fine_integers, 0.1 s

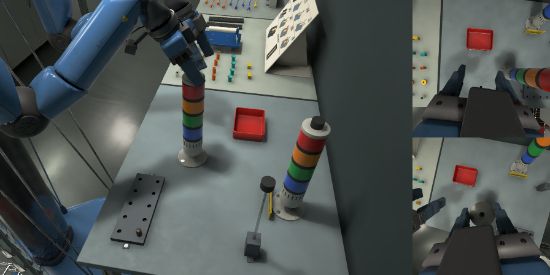R 468 68 1113, 46 16 -88, 34 -94 0, 55. L 478 229 1063, 47 -8 -88, -17 -98 0, 68. Base. Camera 544 -560 1503, -5 72 -69, 100 9 2
46847,6848,111261,-29178,-5091,-7533,5461,47770,22869,106301,29933,-2638,7588,6752,0,0,0

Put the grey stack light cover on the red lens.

46806,6825,110826,-29174,-5093,-7542,4873,47766,22846,106309,29936,-2640,7591,6752,9,-14,-1
